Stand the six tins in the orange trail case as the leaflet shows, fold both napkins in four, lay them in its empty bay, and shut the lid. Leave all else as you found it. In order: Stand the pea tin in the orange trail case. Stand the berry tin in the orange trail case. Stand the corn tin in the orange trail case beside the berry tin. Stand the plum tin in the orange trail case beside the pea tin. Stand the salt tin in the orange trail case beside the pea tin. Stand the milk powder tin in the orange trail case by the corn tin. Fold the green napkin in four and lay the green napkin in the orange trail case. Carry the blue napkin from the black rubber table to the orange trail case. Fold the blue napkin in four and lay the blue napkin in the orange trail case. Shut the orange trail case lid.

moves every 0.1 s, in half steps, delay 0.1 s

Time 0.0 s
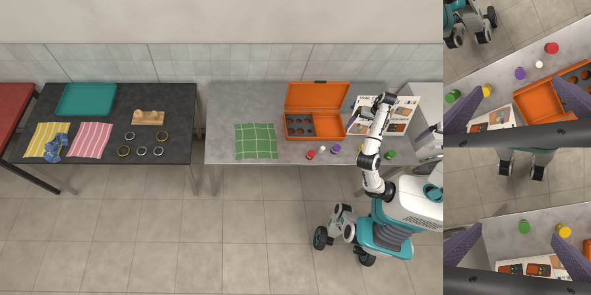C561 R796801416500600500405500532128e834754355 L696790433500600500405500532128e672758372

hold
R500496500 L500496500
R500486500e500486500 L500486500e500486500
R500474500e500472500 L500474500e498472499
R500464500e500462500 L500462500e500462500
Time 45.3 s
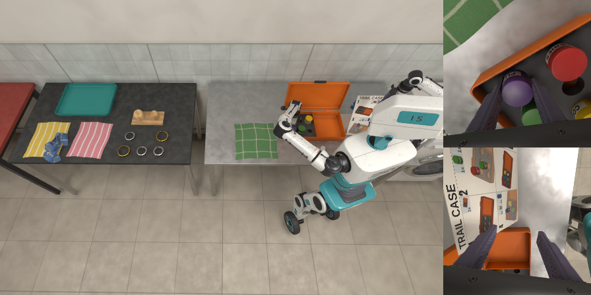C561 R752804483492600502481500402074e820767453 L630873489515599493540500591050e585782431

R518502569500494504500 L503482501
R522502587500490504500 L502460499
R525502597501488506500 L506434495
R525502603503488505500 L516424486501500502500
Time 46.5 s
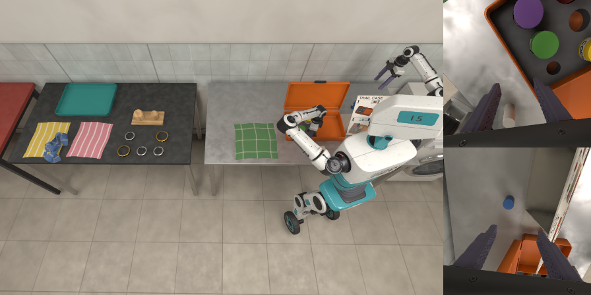C561 R766810541482598499498499400074e801762473 L655858466507600498540499592060e589768432

R506586552 L574500435503500505500
R500600524504502498506 L566500439503500505500
R496604506 L553498452502500504500
R495604498503500501509e522536494 L536500468499500503500
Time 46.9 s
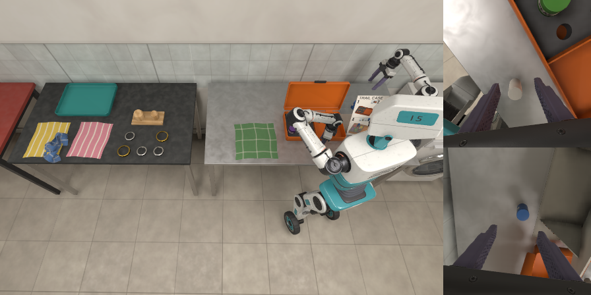C561 R768831553483599500498499400080e795771479 L673858450501600500540499591063e604763441

R492602497e513530499 L517500485
R494594496 L505500496
R494572496
R497548497
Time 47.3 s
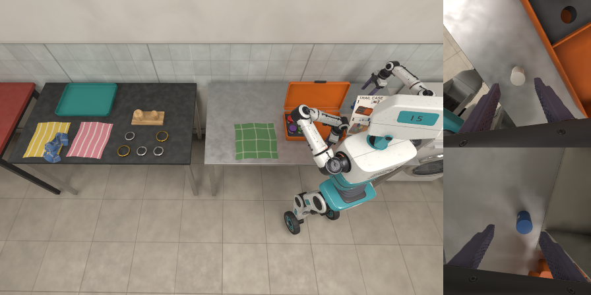C561 R767850552483598500498500400083e797776479 L676858448500600500540500592063e607762443

R497524499
R500508500
hold
hold
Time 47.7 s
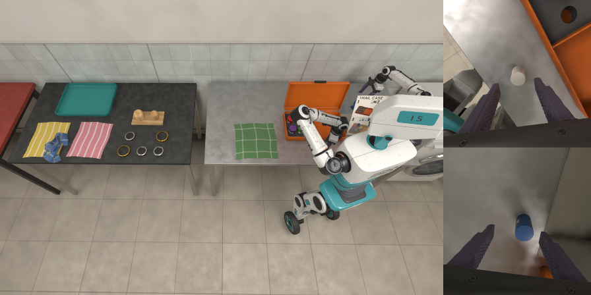C561 R766857552482598500498500400083e797779480 L676858448500600500540500591063e606762443

R491514491500500500495 L499518503
R483532482500500500487 L498538505500500500495
R480548481 L498550505
R483556486500500500495 L498554505502500499490
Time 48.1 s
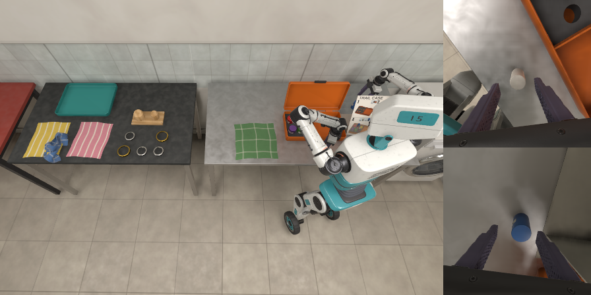C561 R764861549483598501498500400070e798780479 L676864448500600500540500592063e607765444

R487554491 L499550503
R491542495 L500540500e510518508
R495524498 L499522498
L500506500
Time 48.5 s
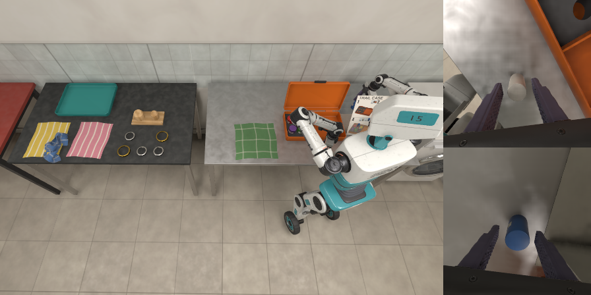C561 R761872547483598500498500400066e798784479 L675874448500600500540500592053e608771446

hold
R500498500500500500469 L500500500500500500471
hold
hold
hold
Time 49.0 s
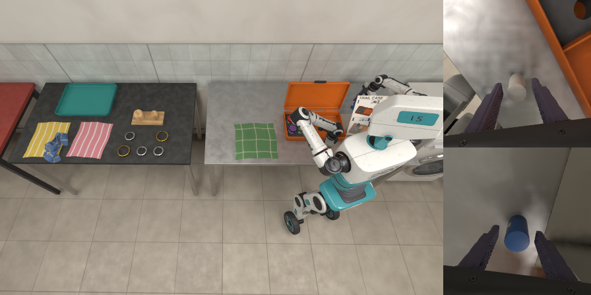C561 R761872547483598500498500400066e798785479 L675874448500600500540500592053e609771446

hold
hold
R501496502 L500496500
R500480504e496488502 L500480500500500500492
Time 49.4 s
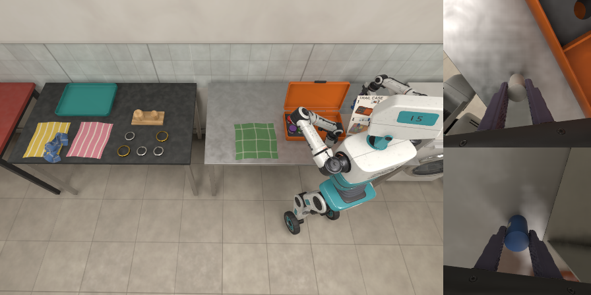C561 R761872547483598500498500400041e798785479 L675874448500600500540500592030e609771446

R498458510500500500492e495478503 L500460500
R500432513e496472500 L500434500
R501410517e494468501 L499416503
R503398512e496466500 L494412516
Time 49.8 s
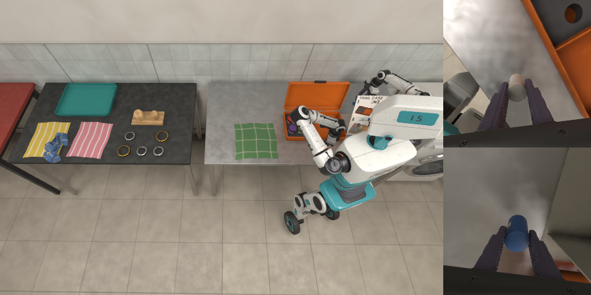C561 R761861550483598501498500400041e797781480 L675863449500600501540499592030e607766444

R502394504e497460497 L486424537
R503394501e496458495 L477458565
R503392501 L470490589
R502394499 L468506598
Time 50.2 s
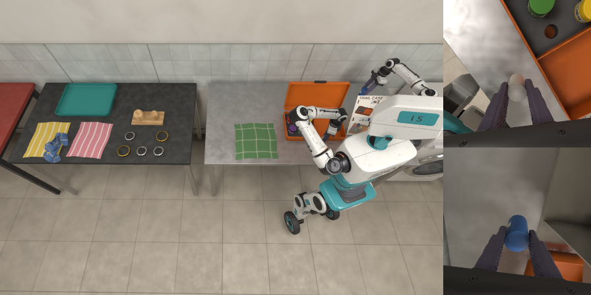C561 R762837551483598501498500400040e796772479 L672850459501600500540500591030e603759440

R499396494 L466508599
R492398482 L468506594e507516510
R481400469 L471506586e514510511
R474408453 L478504567e514512511
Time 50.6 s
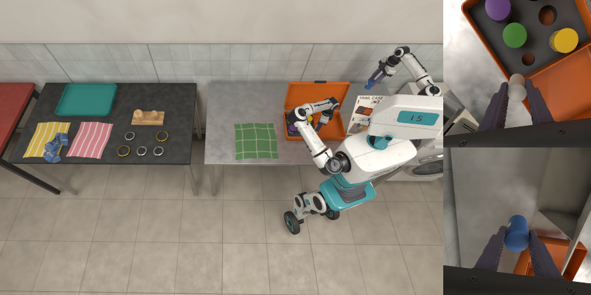C561 R761814548483598501498500400040e795764478 L665851480501600499540500592030e603765441

R466420441 L484504547
R458436429e522472472 L491502524
R454452420e524478471
R450474411e530492473
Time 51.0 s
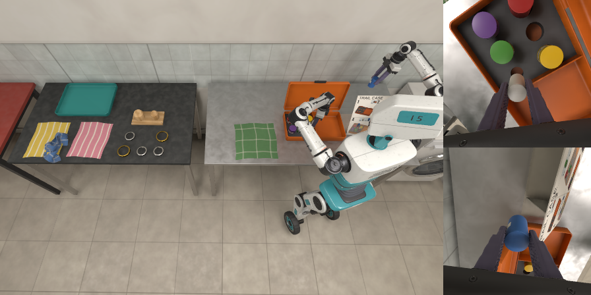C561 R753798535483599501498501400040e798757473 L662852489500600500540500592030e604767443

R447494408e530502475
R445508409e526504479
R443518410e519504485
R437528417498502501500
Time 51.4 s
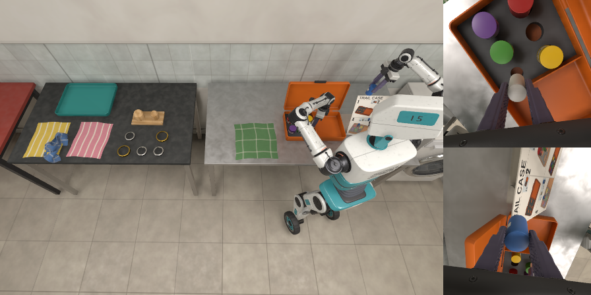C561 R741797515483599501498501400040e804756467 L662852489500600500540500591030e604767443

R434538424498506501500
R432552432496508502500
R430560440496508502500
R432562448499508503500e478494514
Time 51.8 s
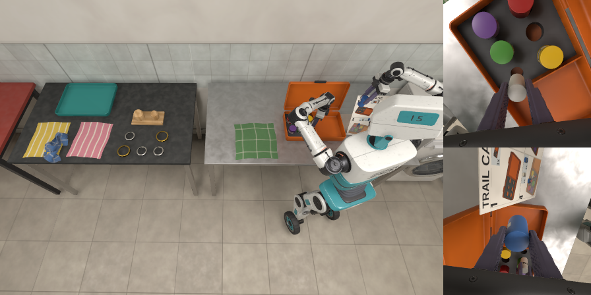C561 R727806499484599502493501400040e805757467 L662852489500600500540500592030e604767443

R436558452499508503500e474490516
R450546463499506503500e477496517
R465532476499504503500e482496513
R481518487
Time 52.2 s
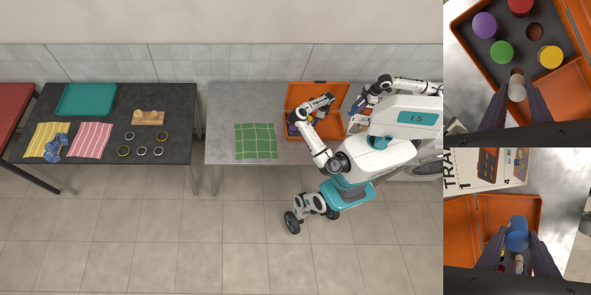C561 R715817490483599503488501401040e800755470 L662852489500600500540500592030e604767443

hold
hold
hold
L500516500
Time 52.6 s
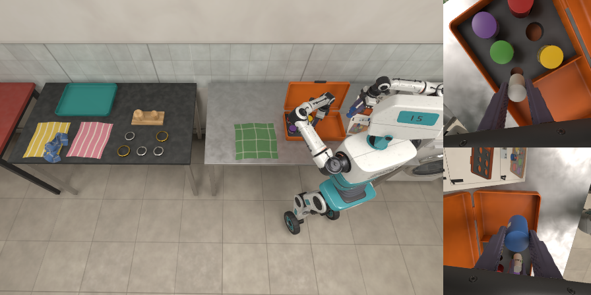C561 R714819489483598502488500401040e799755471 L662852489500600500540500592030e604767443

L500534500
L500548500
L501554502
L502546499
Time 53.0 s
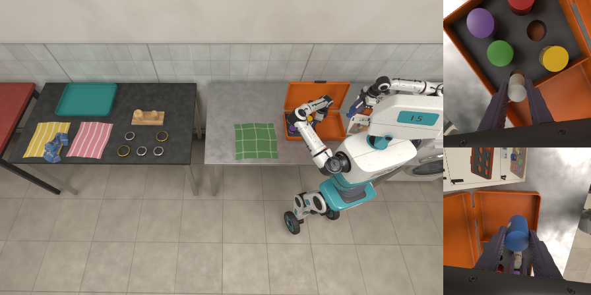C561 R714819489483598502488500401040e799755471 L662860489500600500540500592030e605770444

L502534499
L500528500e507510506
L500530500e507512506
L500530500e504516505
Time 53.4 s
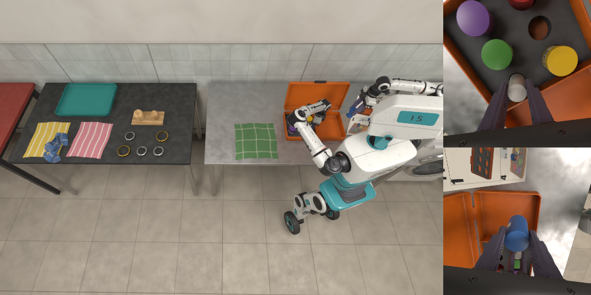C561 R714819489483598502488500401040e799755471 L662868489500600500540500592030e606775445

L500528500e501514502
L500516500
L500506500
hold
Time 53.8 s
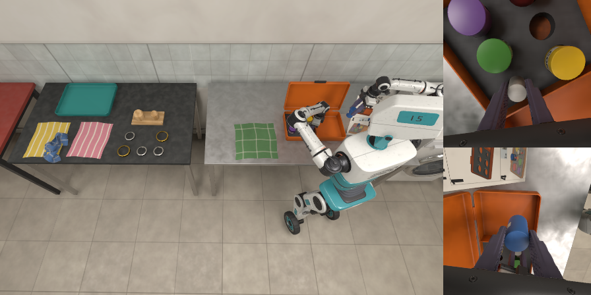C561 R714819489483598502488500401040e799755471 L662873489500600500540500592030e606778446

hold
L500502500500500500510
hold
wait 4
L500488500
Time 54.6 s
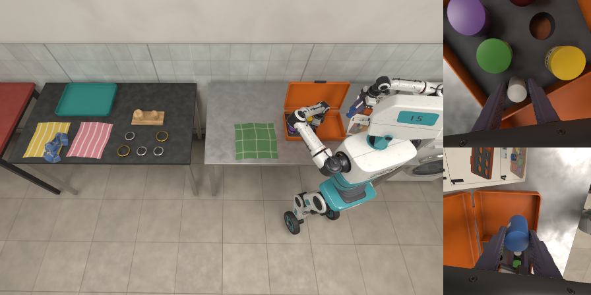C561 R714819489483598502488500401040e799755471 L662873489500600500540500592040e606778446

L500470500
R491504504 L495446498
R476514509 L489426494500498500500
R453526517500502500500 L466432485500494500500e468456473
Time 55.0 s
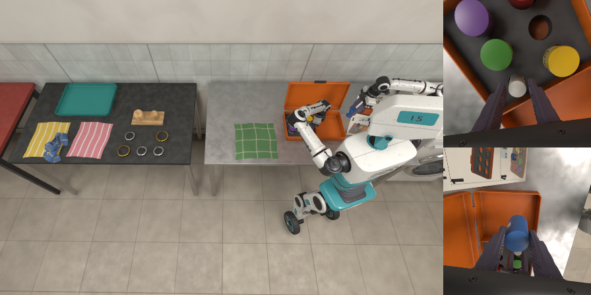C561 R713819489482598502488500401040e798755472 L662866488500600500540499592040e605775445

R433538526500504500500 L431460470498490501500e445464457
R420544532500504500500 L409482460498486501500
R412548534500504500500 L403490457500484500500
R410550535501504502500 L405490456500484500500
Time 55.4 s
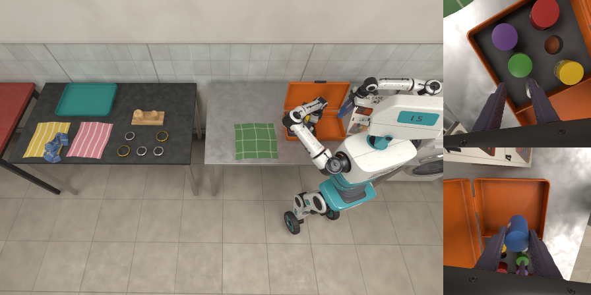C561 R700827495483599502486500401040e784754479 L649856483500600501534499594040e594767436

R410550535503504501500e409512531 L405490456498486501500e435494426
R410548535503504501500e407514523 L405490456498486501503e443494425
R408544534501504502500e407522518 L405490456498486501500e446500421
R406542530501504502500e405530513 L405490456498486501500e452506419
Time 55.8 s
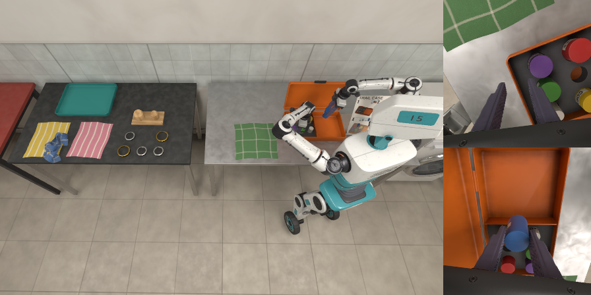C561 R680838502484599503483500402040e763757487 L628854473500600501523499597040e578766419

R403538529e402532508 L405490456498484501500e459510415
R402534527e403536499 L406490458498484501500e464512417
R405528524e404536491 L411492459498486501500e471514423
R420522517e419532487 L425492466498490501500e480514437
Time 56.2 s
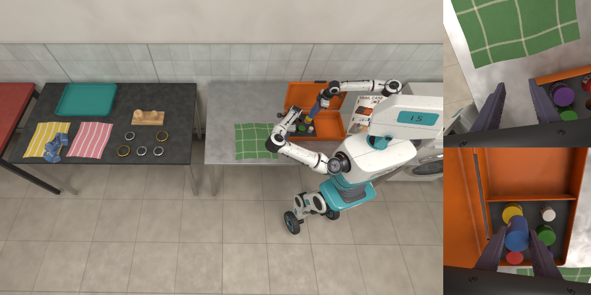C561 R659846509484599502481499402040e741765488 L607852464501600501511499599043e568769400

R440514512e441524486 L444494475498492501500e488508455
R464508508 L467496486
R486502504 L489498494501498502500
hold
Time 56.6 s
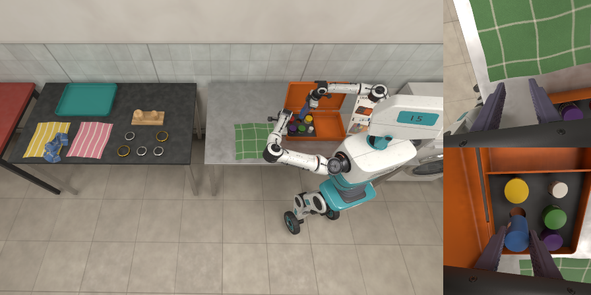C561 R646850511484599503481500402040e727771486 L594850458501600500505500600043e565771389

hold
hold
R498516501
R500534500
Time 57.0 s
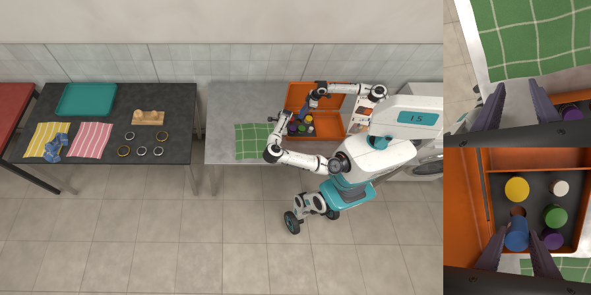C561 R645850511483599503481500402040e727771486 L594850458500600501505499600043e565771389

R500550500
R501554502
R500546500
R500534500
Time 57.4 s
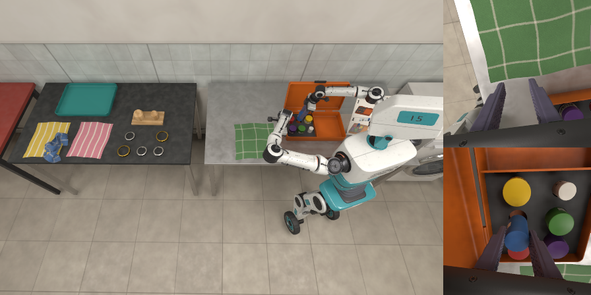C561 R645860512483599503481500402040e726776486 L594850458500600501505499600043e565771389

R500530500e495508498
R500530500e493512499
R500528500e496516500
R500528500
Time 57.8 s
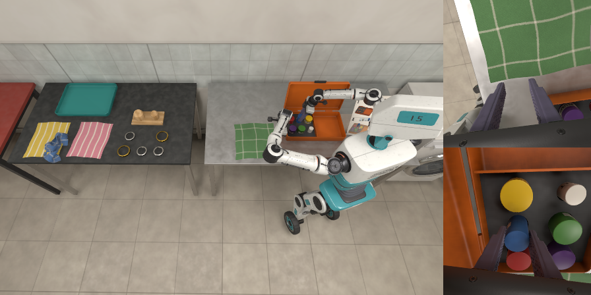C561 R645867512483599503481500402040e725780486 L594850458500600501505499600043e565771389

R500516500
hold
R500502500
hold
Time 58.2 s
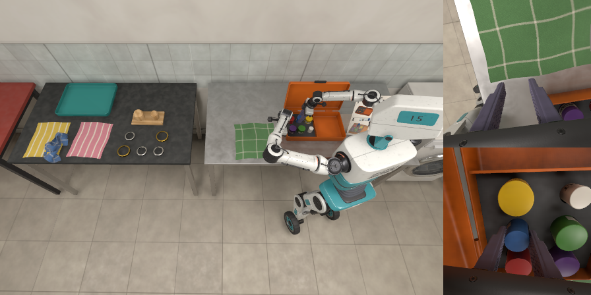C561 R645871512483599503481500402040e724782486 L594850458500600501505499600043e565771389

R500502500500500500510
hold
hold
hold
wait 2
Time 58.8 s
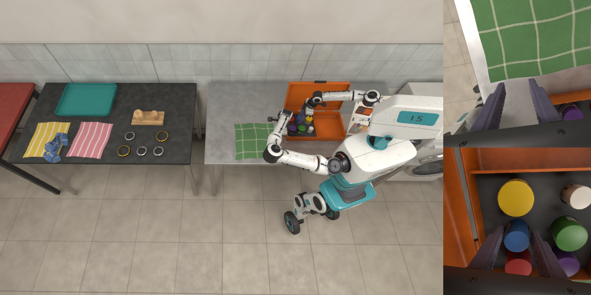C561 R645871512483599503481500402050e724782486 L594850458500600501505499600043e565771389

R500496500
R500482500
R500462500
R501438497
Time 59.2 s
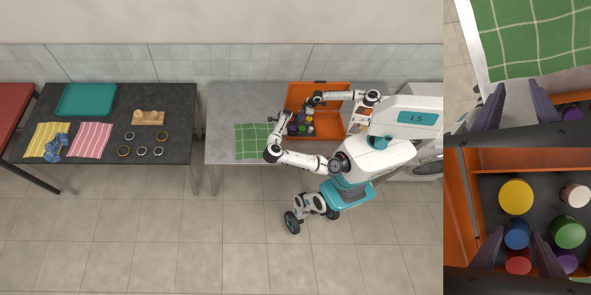C561 R645869512483599503481500402050e725781486 L594850458500600500505499600043e565771389

R503426488e511450499
R512444455498498496500
R523470421498494492497
R526484404498492492500
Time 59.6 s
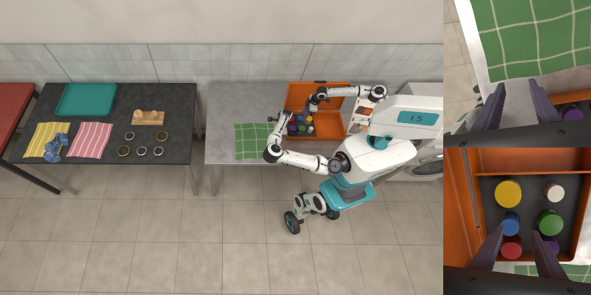C561 R647856505485599503482500402050e728772486 L594850458500600501505499600043e565771389

R527488402498492490500e508464494
R528490403498492490500e500466491
R528492403498492490500e497466488
R526492402498492490500e492470486
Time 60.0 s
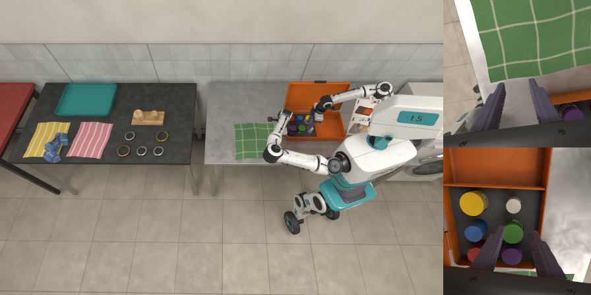C561 R653853483491600502488501401047e731764485 L594850458500600500505500600043e565771389

R526492402498492490497e487474486
R525490407498494490500e484476485
R523490417497494493500e484480485
R517494437497494495500
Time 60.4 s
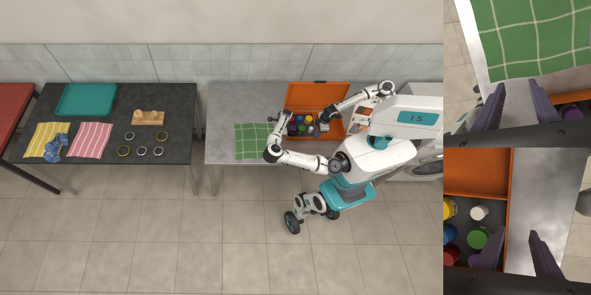C561 R659851463497600501493501400044e728757482 L594850458500600501505499600043e565771389

R511496457497496495500
R505498478
hold
R502500499
